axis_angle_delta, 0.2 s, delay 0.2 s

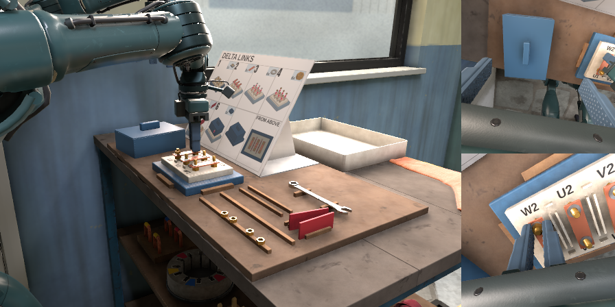R 494 119 76, 0 0 -100, -25 -97 0, 12. L 498 321 266, 0 0 -100, 0 -100 0, 110. Base. Camera 79 -711 355, 50 81 -31, 85 -53 0

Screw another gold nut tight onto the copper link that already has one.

right position: 0.0 0.0 0.0; rotation: -0.03 -0.01 1.00 1.0; gripper: 2.2
left position: 0.0 0.0 0.0
base: 0.0 0.0 0.0
